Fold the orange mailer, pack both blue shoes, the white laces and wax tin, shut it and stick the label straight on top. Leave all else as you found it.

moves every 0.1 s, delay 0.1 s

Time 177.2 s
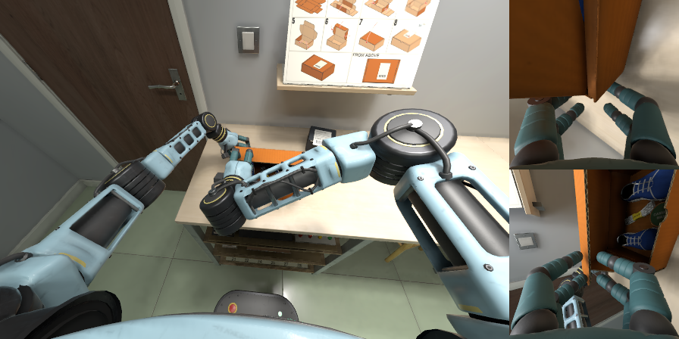C550 R491592334511544589494590456023t519475630i519515628m481515628r481480629e557543296 L488630384559579518419558509030t519523631i519476631m481477631r481522631e433577301

R503461515477500503500
R504460521478500503500m500503500r500498500
R504460524479500503500
R504462526480500503500
R504475528485500503500
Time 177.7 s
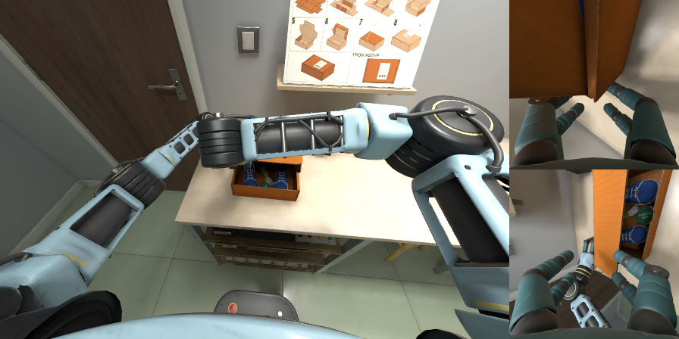C550 R492578338509571570491571430054t519465631i519535631m481535631r481465631e563538295 L488630384559579518419558509029t519523631i519477631m481477631r481522631e433577301

R504490529490499502500
R504505526495499501500
R504514520497500501500
R502520505
R500523492
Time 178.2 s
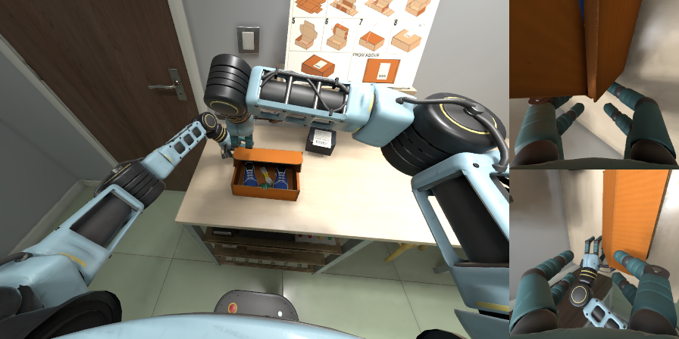C550 R493574349507581558490559420054t519465631i519535631m481535631r481465631e562538295 L488630384559579518419558509029t519523631i519477631m481477631r481522631e433577301

R499525482
R498526477e503508501
R498527477
R498527477
R498529479
